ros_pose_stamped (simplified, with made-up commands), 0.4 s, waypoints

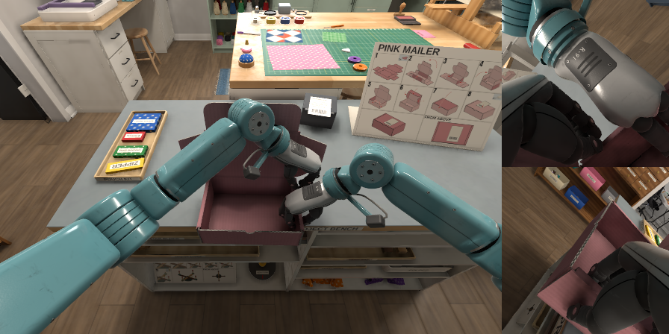R 419 -111 841, 1 0 -100, 5 100 0, 3, tips 17 37 123, 23 55 125, 5 56 125. L 488 -117 899, 6 -7 -100, 1 100 -7, 0, tips 15 -39 125, 21 -51 125, 5 -55 125. Base. Head 0 48. Camera 159 0 1330, 67 0 -74, 0 -100 0
right_pose: {position: {x: 0.4190, y: -0.1113, z: 0.8407}, orientation: {x: 0.023, y: 1.000, z: -0.002, w: 0.005}}
right_gripper: {position: 0.0035}
right_thumb: {thumb_x: 0.0171, thumb_y: 0.0370, thumb_z: 0.1232}
right_index: {index_x: 0.0230, index_y: 0.0549, index_z: 0.1252}
right_middle: {middle_x: 0.0045, middle_y: 0.0559, middle_z: 0.1253}
left_pose: {position: {x: 0.4881, y: -0.1166, z: 0.8989}, orientation: {x: 0.006, y: 0.999, z: -0.033, w: 0.031}}
left_gripper: {position: 0.0000}
left_thumb: {thumb_x: 0.0155, thumb_y: -0.0386, thumb_z: 0.1246}
left_index: {index_x: 0.0213, index_y: -0.0508, index_z: 0.1254}
left_middle: {middle_x: 0.0045, middle_y: -0.0546, middle_z: 0.1255}
base: {forward: 0.0000, left: 0.0000, turn_left: 0.000}
head: {pan: 0.000, tilt: 0.839}

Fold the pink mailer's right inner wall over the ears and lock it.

right_pose: {position: {x: 0.4190, y: -0.1112, z: 0.8406}, orientation: {x: 0.023, y: 1.000, z: -0.003, w: 0.005}}
right_gripper: {position: 0.0000}
right_thumb: {thumb_x: 0.0197, thumb_y: 0.0658, thumb_z: 0.1093}
right_index: {index_x: 0.0192, index_y: 0.0345, index_z: 0.1151}
right_middle: {middle_x: 0.0043, middle_y: 0.0492, middle_z: 0.1213}
left_pose: {position: {x: 0.4891, y: -0.1166, z: 0.8919}, orientation: {x: 0.005, y: 0.999, z: -0.034, w: 0.032}}
left_thumb: {thumb_x: 0.0159, thumb_y: -0.0520, thumb_z: 0.1200}
left_index: {index_x: 0.0204, index_y: -0.0426, index_z: 0.1221}
left_middle: {middle_x: 0.0045, middle_y: -0.0485, middle_z: 0.1235}
base: {forward: 0.0000, left: -0.0001, turn_left: 0.000}
